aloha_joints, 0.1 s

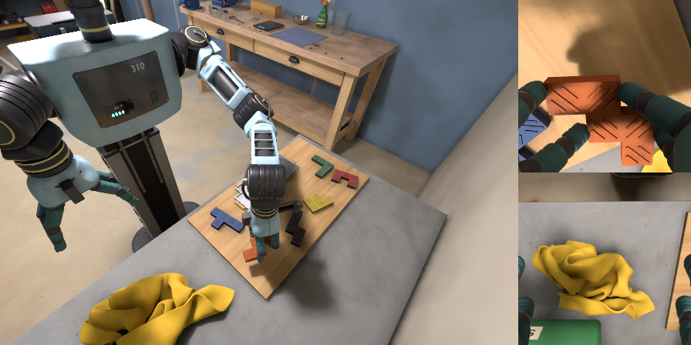R joints -14 134 29 129 -50 71 140, 351 -215 247, 0 0 -100, 0 100 0, 112, tips 19 -66 131, 19 66 131, -19 66 131, -19 -66 131. L joints 62 5 -55 64 -130 102 15, 551 38 74, 1 0 -100, 86 -51 1, 50, tips 19 17 131, 19 -49 131, -19 -19 131, -19 47 132. Torso joints 722. Base. Camera 734 -195 634, -45 52 -73, 73 68 3
[1.088, 0.096, -0.967, 1.123, -2.263, 1.782, 0.263, 0.44, 0.019, 0.017, 0.131, 0.019, -0.049, 0.131, -0.019, -0.019, 0.131, -0.019, 0.047, 0.132, -0.237, 2.335, 0.514, 2.260, -0.873, 1.245, 2.436, 1.00, 0.019, -0.066, 0.131, 0.019, 0.066, 0.131, -0.019, 0.066, 0.131, -0.019, -0.066, 0.131, 0.722, 0.000, 0.000, 0.000]

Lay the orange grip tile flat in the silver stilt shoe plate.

[1.045, 0.234, -1.006, 1.356, -2.179, 1.823, -0.139, 0.31, 0.019, 0.006, 0.126, 0.019, -0.031, 0.131, -0.019, -0.005, 0.126, -0.019, 0.030, 0.131, -0.235, 2.335, 0.514, 2.260, -0.872, 1.246, 2.436, 1.00, 0.019, -0.066, 0.131, 0.019, 0.066, 0.131, -0.019, 0.066, 0.131, -0.019, -0.066, 0.131, 0.721, 0.000, 0.000, 0.000]
